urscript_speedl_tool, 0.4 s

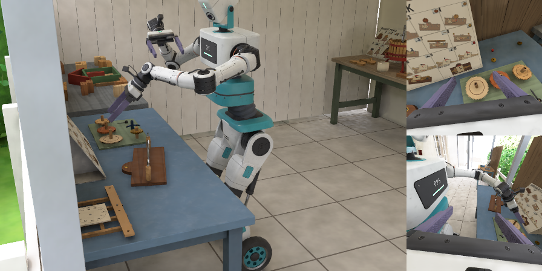R -173 449 2285, 33 41 -85, -94 5 -34, 128. L -411 651 1951, -69 71 -14, -20 0 98, 112. Base. Camera 784, 0 36 93, 100 1 0

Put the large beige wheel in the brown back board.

speedl(in_tool([0.000, 0.000, 0.000, 0.00, 0.00, 0.00]), a=5) # right
rq_move(0) # right
speedl(in_tool([-0.055, 0.000, 0.054, 0.01, 0.00, 0.00]), a=5) # left
rq_move(159) # left
set_base([0.000, 0.000, 0.000])
